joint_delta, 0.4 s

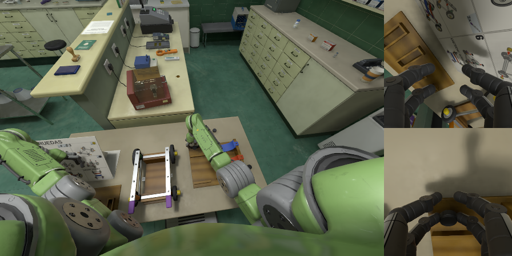R joints -18 -21 83 25 147 103 -104, 475 -75 28, 2 -1 -100, -2 -100 1, 16, tips 18 -16 146, 18 16 147, -18 19 147, -18 -18 147. L joints 51 -5 91 15 126 141 -138, 355 523 168, -8 -13 -99, 84 -54 0, 38, tips 18 27 146, 18 -27 146, -18 -27 146, -18 27 147. Torso joints 780. Base. Head -8 56. Camera 103 -8 787, 55 -8 -83, -14 -99 0

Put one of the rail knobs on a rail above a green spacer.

R524710386350481615412501t500500500i500500499m500483494r500516494 L501499501500500501499501i500500500m500500500r500500500 B500500500 E500500
